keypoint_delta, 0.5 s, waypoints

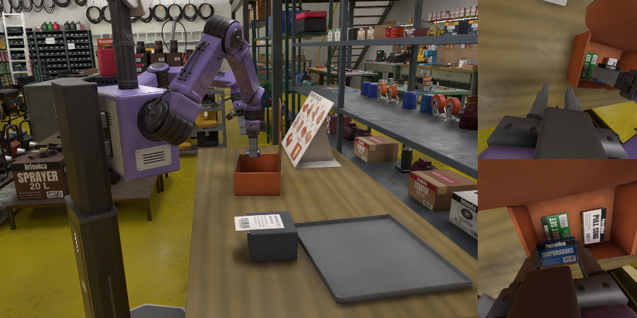R 43 376 1376, 0 100 0, -8 0 -100, 69. L 11 334 1532, 12 96 -27, -8 -26 -96, 33. Base. Camera 486, -1 28 96, 100 3 0

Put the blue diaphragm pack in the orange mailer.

R507585500500499495501499504 L501500500 B500500500
